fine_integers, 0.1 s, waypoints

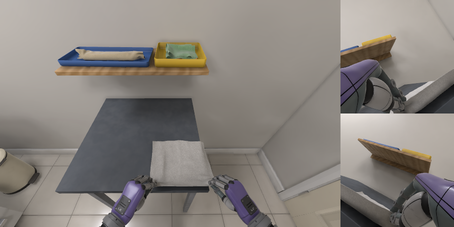R 321 -155 49, 59 44 -68, 65 24 72, 0, tips 17 43 123, 22 54 125, 4 49 125, -12 47 122. L 322 67 48, 59 -43 -68, -66 24 -72, 0, tips 16 -42 126, 23 -51 126, 4 -49 126, -13 -47 122. Base. Head 0 45. Camera 166 0 561, 71 0 -70, 0 -100 0
32127,-15451,4863,14157,22313,10783,0,1683,4324,12271,2174,5384,12450,448,4870,12467,-1248,4741,12190,32151,6650,4776,-14236,22265,-10722,0,1560,-4167,12578,2321,-5051,12579,443,-4856,12600,-1271,-4681,12171,0,0,0,-8,7802

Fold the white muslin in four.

33564,-15529,6559,15185,23066,10888,74,1738,6069,11485,2052,4439,12083,478,4354,12192,-1248,4735,12191,33542,6700,6550,-15297,23026,-10825,0,1764,-6909,11385,1890,-3311,11807,493,-4136,12102,-1270,-4671,12168,16,-6,-1,-2,7716
